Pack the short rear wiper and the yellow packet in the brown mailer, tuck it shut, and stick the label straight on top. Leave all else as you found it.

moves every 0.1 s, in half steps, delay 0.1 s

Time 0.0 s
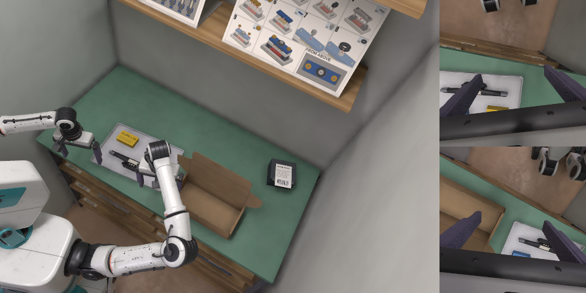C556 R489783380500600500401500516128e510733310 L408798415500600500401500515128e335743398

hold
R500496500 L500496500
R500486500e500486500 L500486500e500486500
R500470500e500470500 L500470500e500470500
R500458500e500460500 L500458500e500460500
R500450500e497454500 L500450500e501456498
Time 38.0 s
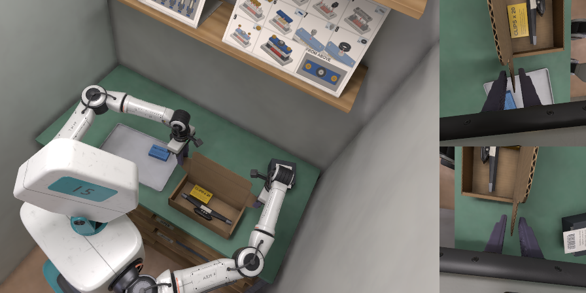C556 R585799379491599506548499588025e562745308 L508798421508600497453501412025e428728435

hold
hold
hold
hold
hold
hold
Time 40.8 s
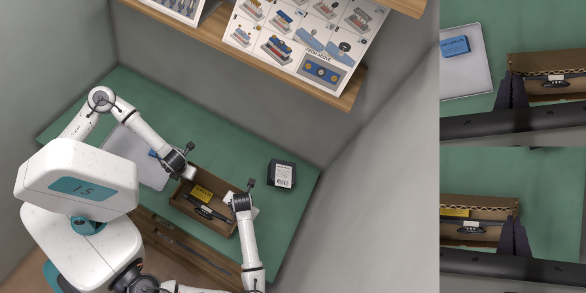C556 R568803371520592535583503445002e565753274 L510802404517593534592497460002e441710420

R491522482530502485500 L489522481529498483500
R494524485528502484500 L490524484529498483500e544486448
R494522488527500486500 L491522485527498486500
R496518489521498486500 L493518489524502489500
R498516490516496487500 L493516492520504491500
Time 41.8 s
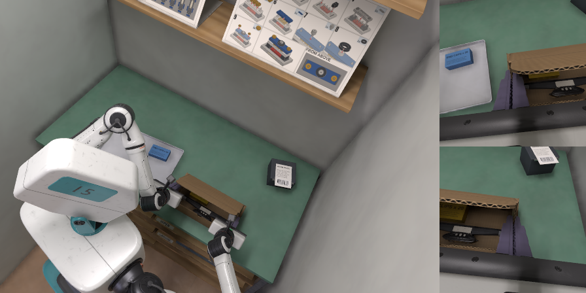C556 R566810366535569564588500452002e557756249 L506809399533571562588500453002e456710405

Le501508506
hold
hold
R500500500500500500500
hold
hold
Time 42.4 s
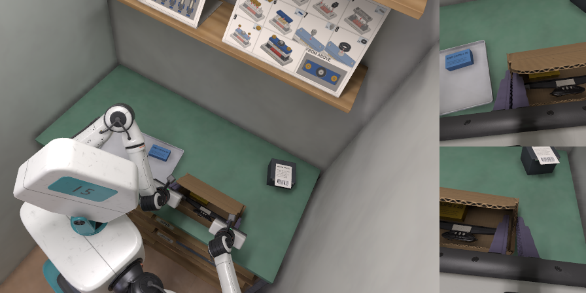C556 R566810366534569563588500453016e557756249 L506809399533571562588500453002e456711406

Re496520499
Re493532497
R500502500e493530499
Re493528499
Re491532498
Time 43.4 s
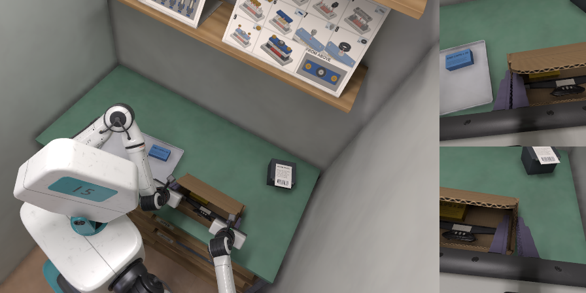C556 R566810366534570563588500453016e553771249 L506809399533571562588500453002e455711406

Re477556510
Re473560512
Re469564516
Re464566522
Re460568527
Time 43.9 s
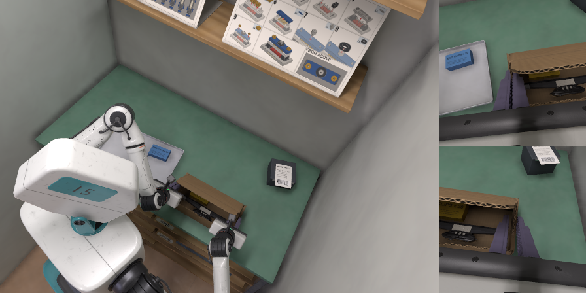C556 R566810366534569563588500453016e544790252 L506809399533571562588500453002e456711406

Re455568533
Re453566539
Re452562544
Re448558548
Re445554553
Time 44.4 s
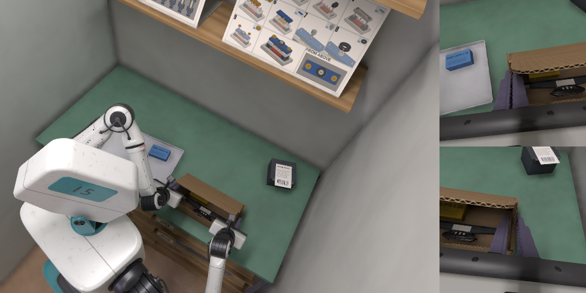C556 R566810366534569564588500453016e534804260 L506809399533571562588500453002e456711406

Re444548557
Re446542561
Re444536563
Re445530566
R500500503504502498500e455520541
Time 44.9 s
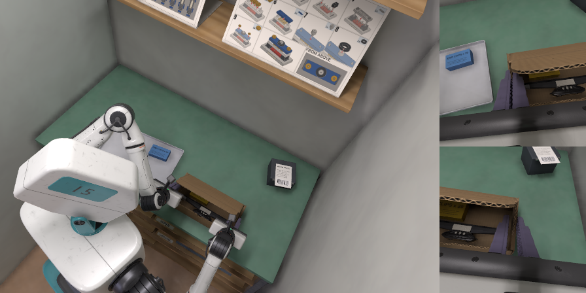C556 R566810366534569564588500453016e518817276 L506809399533571562588500453002e456711406

R502502504508502496500e470510496
R503504505516500490500
R504506508529500483500
R504508511539500480500
R506506512542500477500e391506451
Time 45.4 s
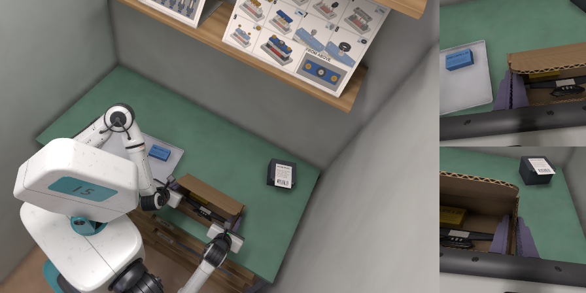C556 R567812368541551576588500453016e499821271 L506809399533571562588500453002e456711406

R505506509542500477500e404498456
R505506507542500477500e437490447
R505504504536502480500e474486443
R503502503528502484500
R503502503522500489500
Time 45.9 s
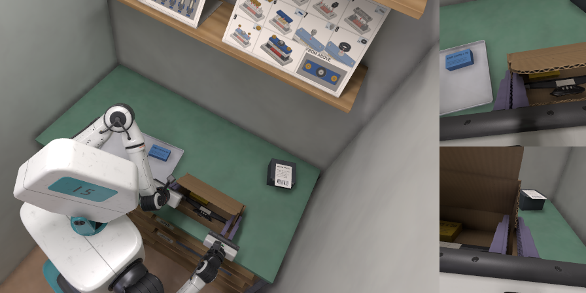C556 R568813369547514587588500453016e486819257 L506809399533571562588500453002e455711406

R502502501513500493484
R502500501
hold
R500498500
hold
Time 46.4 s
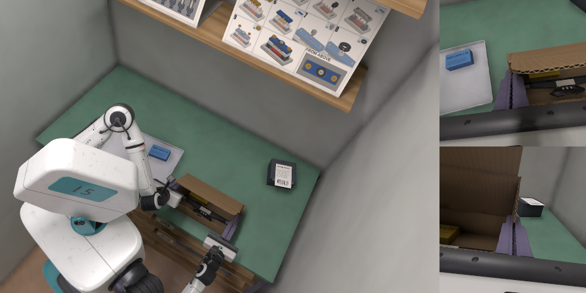C556 R568814370547507588588500453003e489817253 L506809399533571562588500453002e455711406

hold
L500502500501500498518
hold
R500500500502502501500
hold
hold
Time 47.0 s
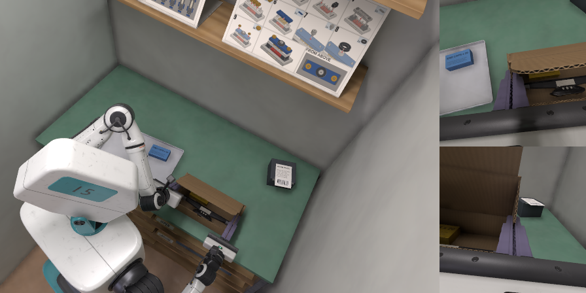C556 R568814370547507588588500452002e488817253 L506809399533571562588500453018e456711406

hold
hold
L497494495
L493486487
L486470473
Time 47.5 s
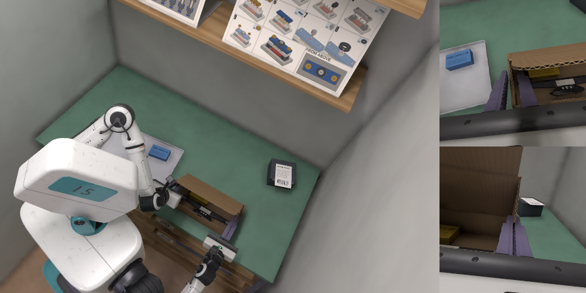C556 R568814370547507588588500452002e488817253 L505808398534571562588500453020e456711405

L477454458
L458448472499516507500
L439448505497538516506
L447448527497552520500
L478450531497560523513e360464575
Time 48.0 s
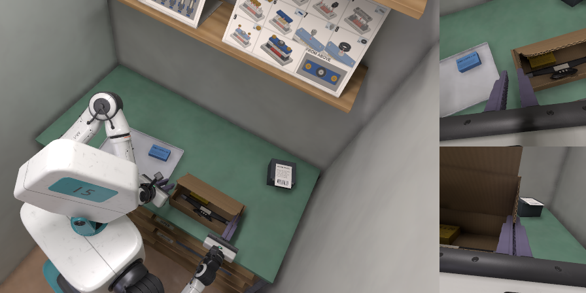C556 R568813370548507588588500452002e488817253 L494794395541575552574506433026e438699414

L505452529497562526500
L516454528497560526500
L524454524496560525506
L529456521497560523500
L542464511497560523507
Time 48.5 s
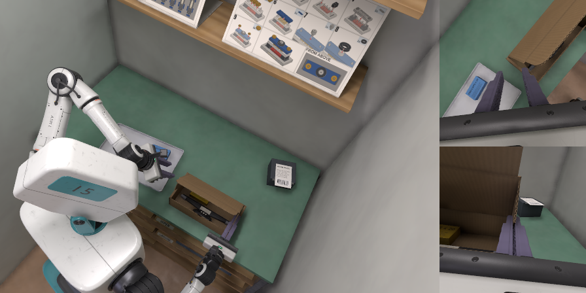C556 R568813370548507588588500452002e488817253 L497782401544586526528514405039e413699425

L567478490497560523500
L589492472497560523506
L602502459498556522500
L600508455498552519504
L589512453497546516500
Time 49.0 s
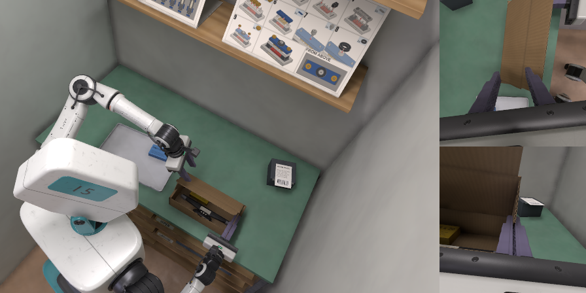C556 R568814370548507588588500452002e488817253 L519779395532595501471510405056e426706427

L561516459500534510500
L522518469
L496520479e505498494
L488524483501500498500e498496499
L488528483e503502500
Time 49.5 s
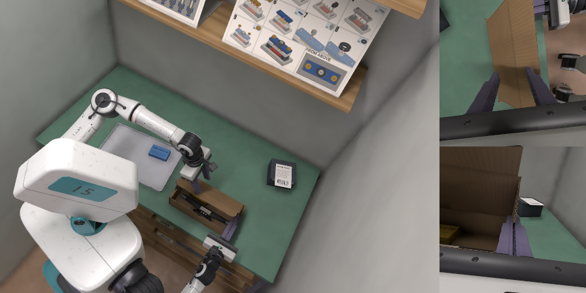C556 R568814370548507588588500452002e488817253 L528783386525597495453507412056e443712420

L491534485e503506503
L493538489
L497542495
L500544500
L502542507
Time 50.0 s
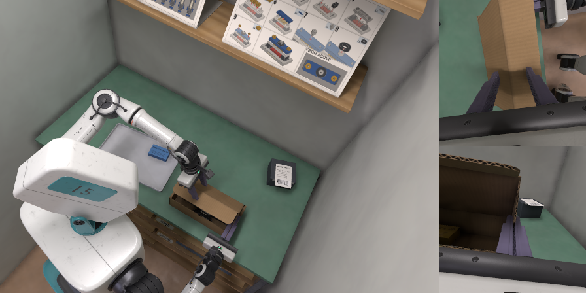C556 R568814370548506588588500452002e489817252 L527792383524597494452507412056e444715421

L506540512500500500496
L509538518
L509534520503500500489
L509526520
L508522519503498500496
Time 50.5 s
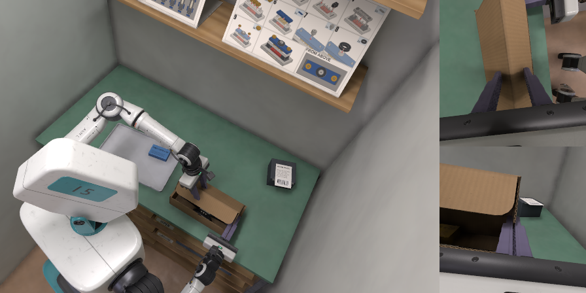C556 R568814370548507587587500452002e488817253 L528799386524597493452506413046e445719422

L506518515
L504516511
L502514510
L502510507501500498500
hold
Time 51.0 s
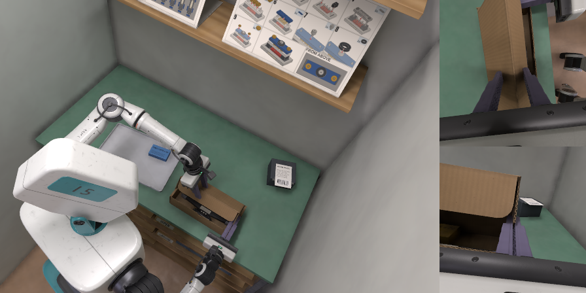C556 R568814370548507587587499451002e488817253 L529800387524597494452506412043e446720422

L501510506
R500498500502498501514
hold
hold
hold
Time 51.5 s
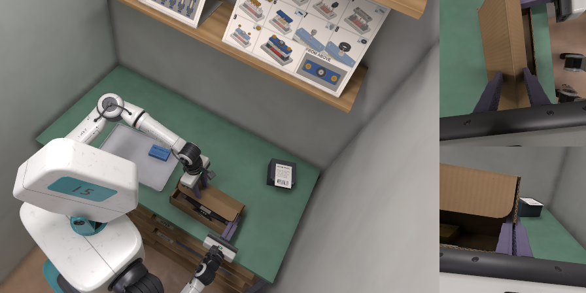C556 R569813369548507587588500452014e488817253 L529800387525597494452506412043e445720422

hold
hold
R498502496
R491502485
R482500468 L501508506503500500500
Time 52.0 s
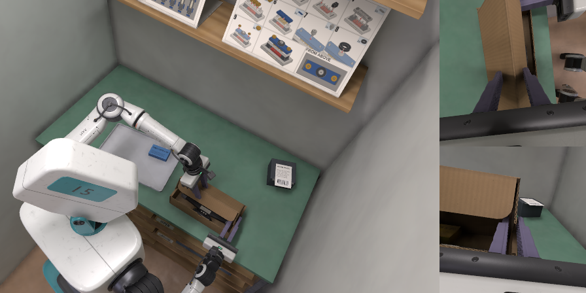C556 R567813368548507588588500452016e488816251 L529800387525597494452506412043e446720422

R473498447 L499512504507500498500
R472494436500500503500 L497516500512500494500
R482494437501500511500 L495520496518498491500
R503496451503502518504 L495524493522498489500
R527498473504502527500 L493526492524500489500
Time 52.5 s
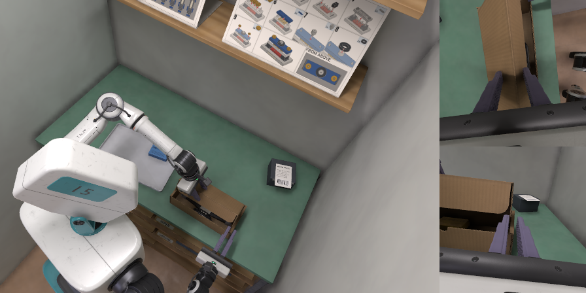C556 R563812353548510587587508452016e485805233 L528803386531595505454520414043e446716419

R544500487505504532507 L493526492526500487500
R549500490505504535500 L492526494526500487500e521474461
R547500489505504535509 L494528495524500489500e527478457
R547498489507504533500 L494528495524500489500
R549498490505504532503 L495526493513500493503
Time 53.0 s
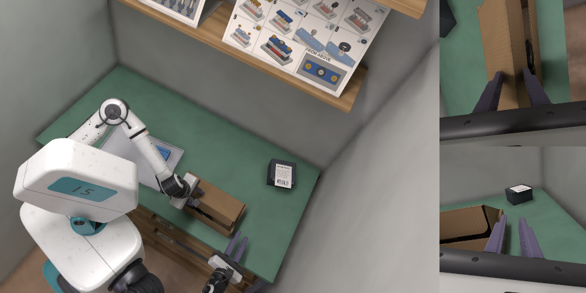C556 R575811349545520587579537451025e490810240 L527809383542586527457545422043e453710409

R546500491505504532500 L495520493495500503500
R540500491505504529500 L493516492481500511507
R533498493503504525500 L493514492473500514500
R526498493502504520500 L495514491471500517504
R517500495501502511500 L495512491469500516500
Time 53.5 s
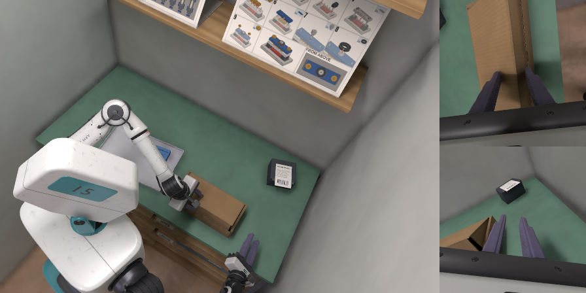C556 R585811347542528586564558450028e500811243 L526813381535593514454529416055e451715414

R510500498501500506500 L495512491470500515500
L496512492470500515500
L497512495472500516500
L498512496473500514500
L498514499478500511500
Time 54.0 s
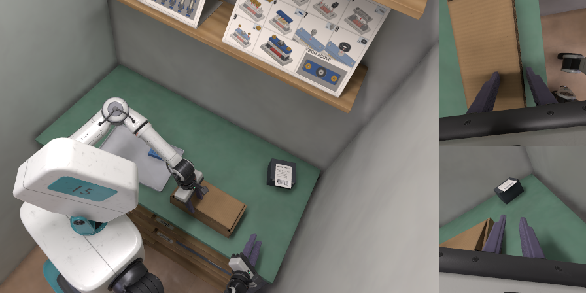C556 R586811347541529587563560450028e502811243 L525815380522597491452503412055e449723421

L498516499
L500516500
L500512500
L500508500
L500506500499500502500
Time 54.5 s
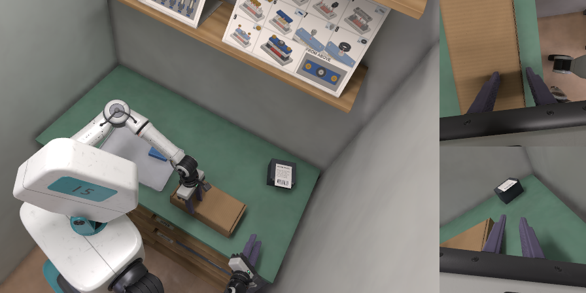C556 R586811347541529587563560450028e501811243 L525818379519597485452496412055e448729423

hold
hold
R507502513501502506503 L500496500
R516502528503502512500 L500488500
R530502552504502521500 L502472501
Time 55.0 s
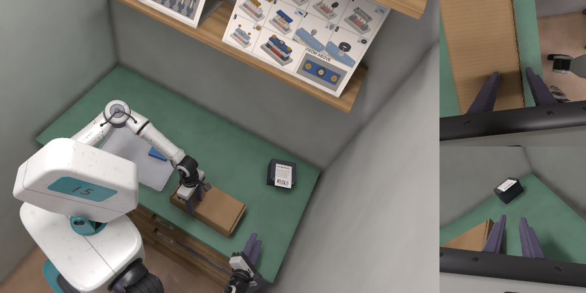C556 R588811350541530586560563450031e504812246 L525817379519597484452495412055e448729423

R541502574505502532500 L506456502503504497490
R548502587506504538500 L525454510513516493500
R550502591506506541500 L545458518523528488477
R551502593506506543500 L558468521530538485500
R551502593505504542503 L564478523532542482487e528482466
